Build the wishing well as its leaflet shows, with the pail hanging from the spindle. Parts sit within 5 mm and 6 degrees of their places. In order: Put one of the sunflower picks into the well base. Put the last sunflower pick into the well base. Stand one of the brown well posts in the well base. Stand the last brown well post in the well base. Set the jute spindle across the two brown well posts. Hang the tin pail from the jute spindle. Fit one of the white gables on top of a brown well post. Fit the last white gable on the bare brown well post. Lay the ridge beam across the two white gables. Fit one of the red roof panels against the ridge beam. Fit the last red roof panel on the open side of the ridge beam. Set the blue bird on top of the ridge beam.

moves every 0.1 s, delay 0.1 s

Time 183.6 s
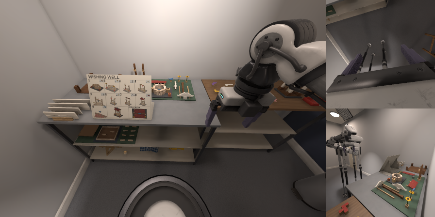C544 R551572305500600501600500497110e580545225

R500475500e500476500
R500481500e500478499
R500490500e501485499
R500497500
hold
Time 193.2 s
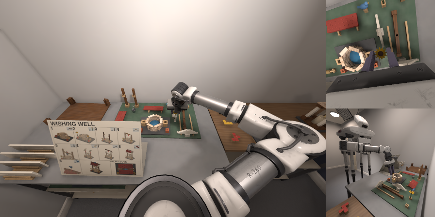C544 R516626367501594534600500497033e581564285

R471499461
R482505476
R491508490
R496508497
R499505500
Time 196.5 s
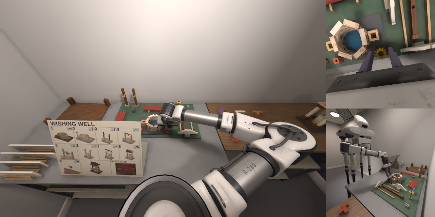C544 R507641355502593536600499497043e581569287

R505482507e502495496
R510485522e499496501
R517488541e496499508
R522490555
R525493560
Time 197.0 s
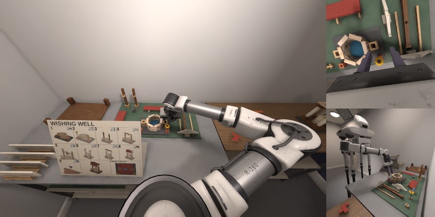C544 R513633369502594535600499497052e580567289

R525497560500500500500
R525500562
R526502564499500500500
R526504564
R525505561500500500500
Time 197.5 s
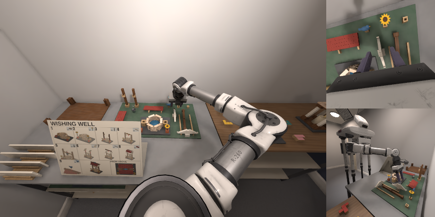C544 R526633400501594534600500497052e571570303

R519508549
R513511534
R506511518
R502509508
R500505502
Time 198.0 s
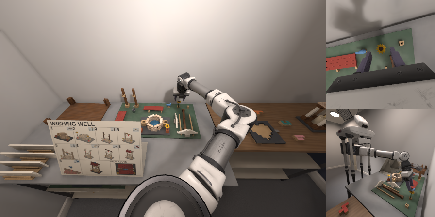C544 R532637416501594534600500497052e564575311

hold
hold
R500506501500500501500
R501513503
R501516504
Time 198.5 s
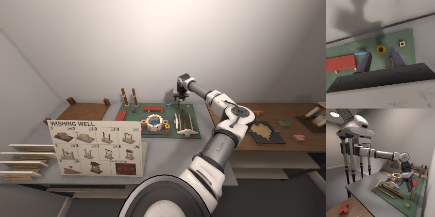C544 R532640416501594534600500497052e564577312

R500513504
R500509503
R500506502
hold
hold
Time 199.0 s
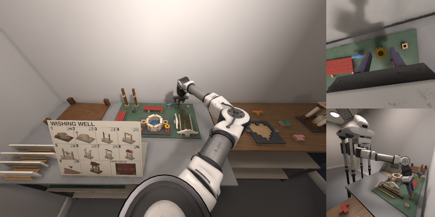C544 R532644418501594534600500497052e562579313

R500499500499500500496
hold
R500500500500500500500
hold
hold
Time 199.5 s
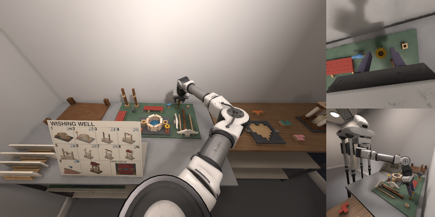C544 R532644418501594534600500497052e562579313

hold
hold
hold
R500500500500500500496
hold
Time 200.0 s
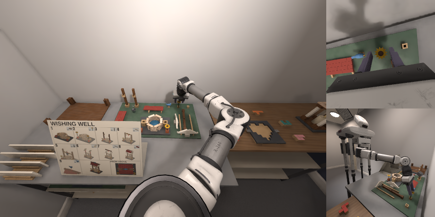C544 R532644418501594534600500497044e562579313

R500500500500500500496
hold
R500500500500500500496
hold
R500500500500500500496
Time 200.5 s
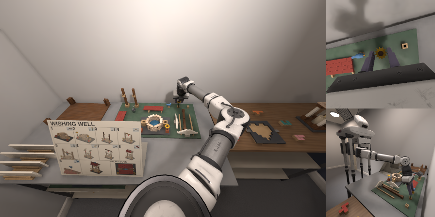C544 R532644418501594534600500497036e562579313

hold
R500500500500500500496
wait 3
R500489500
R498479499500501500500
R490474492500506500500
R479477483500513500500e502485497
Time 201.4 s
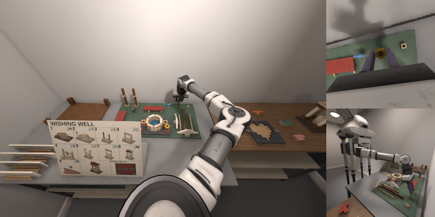C544 R532639417501594534600500496033e563575313

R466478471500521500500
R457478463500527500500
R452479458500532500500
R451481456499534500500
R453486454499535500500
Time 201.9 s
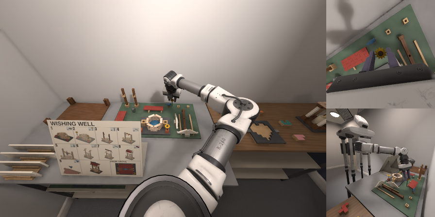C544 R512628401515594531589501454033e560563314

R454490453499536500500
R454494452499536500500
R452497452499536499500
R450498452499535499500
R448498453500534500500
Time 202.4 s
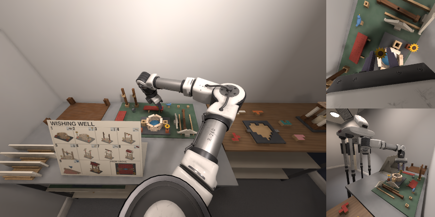C544 R488624377531594516546500411033e546558322

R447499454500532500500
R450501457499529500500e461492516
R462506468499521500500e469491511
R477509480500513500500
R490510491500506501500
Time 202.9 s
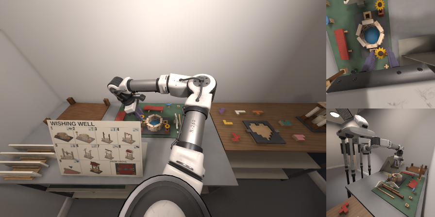C544 R465625357535594500501500400033e530555330

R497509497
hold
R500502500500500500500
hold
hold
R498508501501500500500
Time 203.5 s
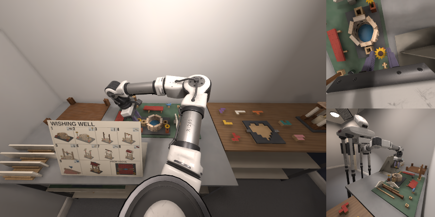C544 R464628355534594499497500400033e529557330

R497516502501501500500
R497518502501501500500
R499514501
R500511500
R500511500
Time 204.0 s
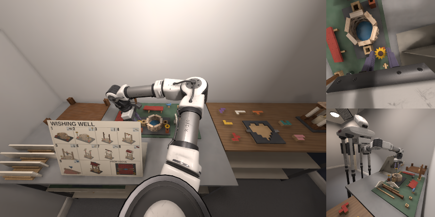C544 R463634356534594500496501400033e528560331

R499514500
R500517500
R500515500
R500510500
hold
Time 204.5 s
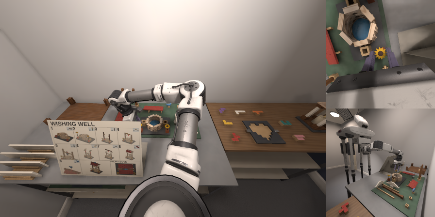C544 R463641356534594500496501400033e527564332

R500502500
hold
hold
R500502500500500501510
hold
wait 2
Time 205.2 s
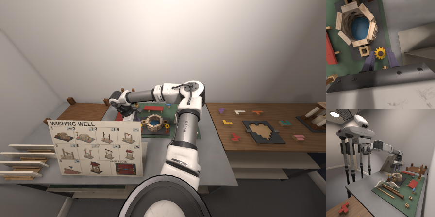C544 R463642356534594500496501400033e527564332

hold
hold
hold
hold
hold
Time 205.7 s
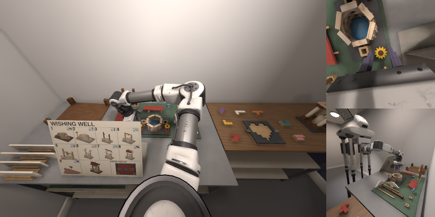C544 R463642356533594500496501400043e527564332

hold
R495487501500497500500
R489472503500492500496
R480458512500482500500
R475454522500473500500
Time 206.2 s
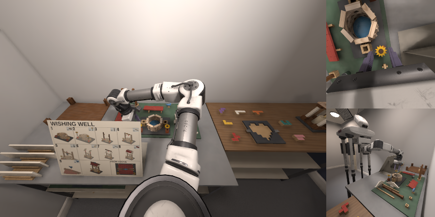C544 R460635357533594502504501400043e525559332

R471459534500467500500
R471469542500465499500
R472478546500465499497
R473482548500465500500
R474484549500465500500
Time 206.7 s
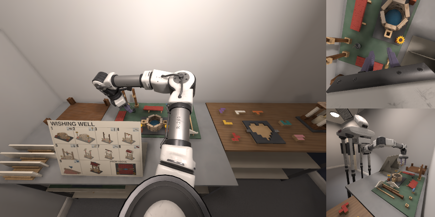C544 R446618376528594520558500418036e513554333

R474485549500465500500
R473486550501465501500
R472487552501465501500
R471488554501465500500
R472490554501467500500
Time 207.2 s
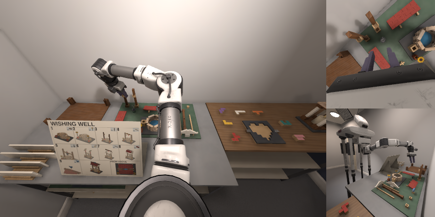C544 R432610401511594531594500466036e501557335

R478496543501475500500
R486503530501484500500
R493506517
R497507508500498501500
R500505503
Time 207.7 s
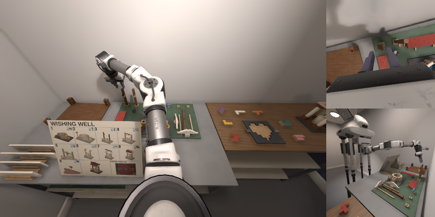C544 R424609417501594534600500497036e489562336

hold
R500501500
hold
hold
hold
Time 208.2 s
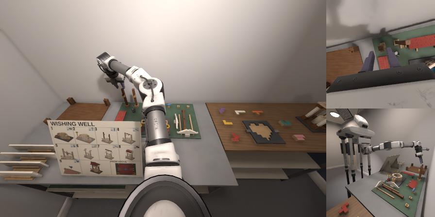C544 R424610418500594534600501497036e489562336

R501509502501501499500
R501519504501502499500
R500526507
R500524508
R500517506
R501510504
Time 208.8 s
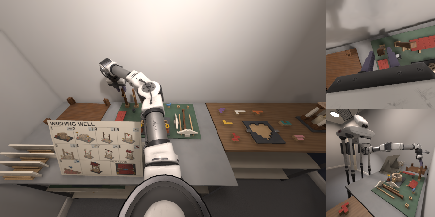C544 R424620420502594534600500496036e487568336

R501504502
hold
R500500500
R500500500500500500464
hold
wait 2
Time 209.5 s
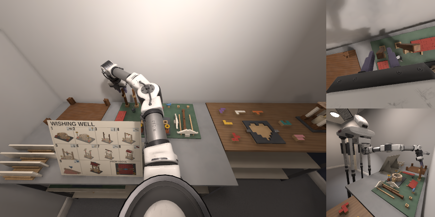C544 R425622421502594534600500496035e487568336

hold
hold
hold
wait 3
R500488500
R501477499500501500500
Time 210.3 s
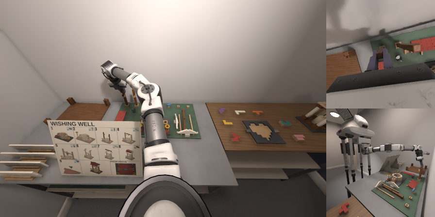C544 R425621421502594534600500496014e487568336

R506469495500504500500
R513470488500509500500
R526467478500517500500
R538466469500523500500
R548469464500527500500
